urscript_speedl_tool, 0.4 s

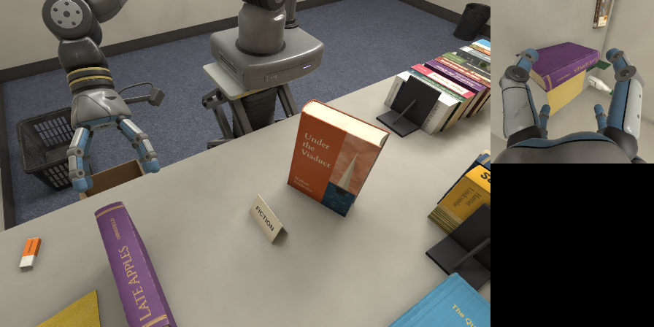R -189 351 286, 26 69 -67, -36 -58 -73, 120, tips 0 -67 123, 67 0 123, 0 66 123, -67 0 123. Camera 579, 1 75 66, 100 -2 0

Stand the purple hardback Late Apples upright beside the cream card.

speedl(in_tool([-0.043, 0.057, 0.013, 0.02, -0.28, 0.02]), a=5)
rq_move(12)
set_thumb([0.000, 0.000, 0.000])
set_index([0.000, 0.000, 0.000])
set_middle([0.000, 0.000, 0.000])
set_ring([0.000, 0.000, 0.000])
